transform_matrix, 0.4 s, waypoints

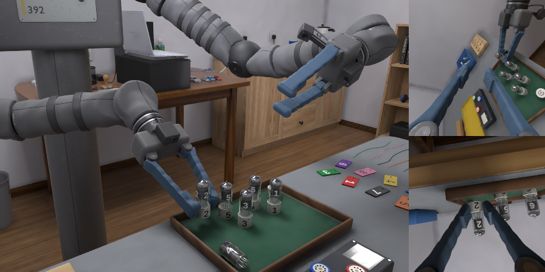R 617 148 45, 84 21 -50, -25 97 -1, 24. L 624 302 211, 18 -92 -34, -45 23 -86, 30. Camera 1081 -72 346, -85 41 -34, 43 90 1
right matrix: -0.483 -0.246 0.840 0.617 -0.128 0.969 0.210 0.148 -0.866 -0.006 -0.500 0.045; gripper: 0.024
left matrix: -0.873 -0.452 0.182 0.624 -0.311 0.229 -0.922 0.302 0.375 -0.862 -0.341 0.211; gripper: 0.030

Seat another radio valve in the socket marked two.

right matrix: -0.483 -0.248 0.840 0.617 -0.129 0.969 0.212 0.148 -0.866 -0.006 -0.500 0.026; gripper: 0.034
left matrix: -0.797 -0.574 0.185 0.620 -0.348 0.188 -0.918 0.307 0.493 -0.797 -0.350 0.199
